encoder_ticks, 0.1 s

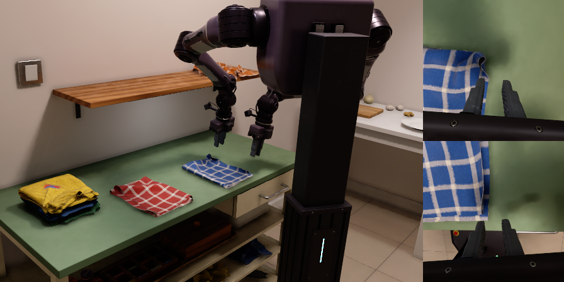R joints 37 19 -66 81 -70 -42 96, 404 3 874, 1 17 -98, 55 -82 -14, 24. L joints 73 17 -115 67 -49 -16 -6, 556 114 872, 23 3 -97, 54 -84 10, 25. Torso joints 900. Base. Camera -1126 634 1492, 91 -26 -33, -26 -96 4
2470,2261,1301,2971,1247,1575,3143,24,2884,2247,740,2815,1486,1871,1985,25,900,0,0,2048

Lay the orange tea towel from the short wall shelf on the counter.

2469,2265,1302,2972,1248,1577,3141,24,2884,2243,740,2812,1484,1871,1986,25,900,-3,-29,2070
